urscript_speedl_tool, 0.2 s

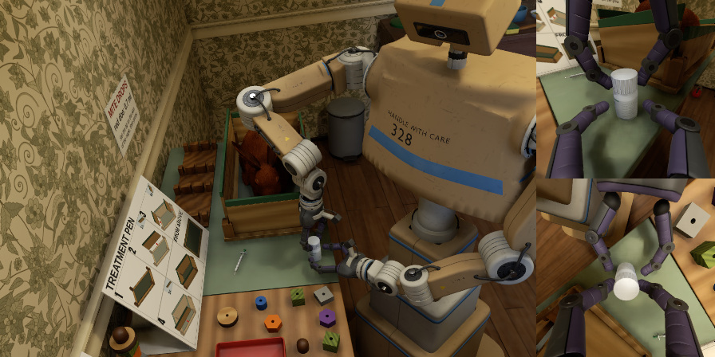R 24 913 865, 0 100 0, -61 0 -79, 28, tips 0 -22 145, 0 23 146. L 36 951 852, -71 26 65, 67 0 74, 48, tips 0 33 146, 0 -32 146. Base. Camera 984, -7 61 79, 99 12 0

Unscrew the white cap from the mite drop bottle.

speedl(in_tool([0.000, 0.000, 0.000, 0.00, 0.00, 0.00]), a=5) # right
rq_move(229) # right
set_thumb([0.000, 0.000, 0.000]) # right
set_index([0.000, 0.000, 0.000]) # right
speedl(in_tool([-0.001, 0.000, 0.019, 0.00, 0.00, 0.00]), a=5) # left
rq_move(157) # left
set_thumb([0.000, 0.000, 0.000]) # left
set_index([0.000, 0.000, 0.000]) # left
set_base([0.000, 0.000, 0.00])
